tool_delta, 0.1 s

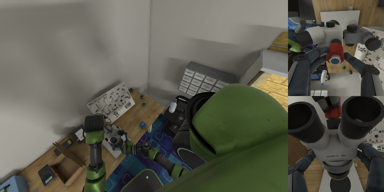R -202 738 275, -79 6 60, 61 0 80, 86, tips 0 -52 145, 12 51 146, -12 51 146. L -242 638 305, 14 98 15, -69 -1 72, 32, tips 0 25 145, 12 -24 147, -12 -24 146. Base. Camera 1707, 0 73 68, 100 0 0

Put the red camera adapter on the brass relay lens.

R500500500500500500485t500523499i500479499m500479499 L500500502500500500504t500503500i500497500m500497500 B500500500
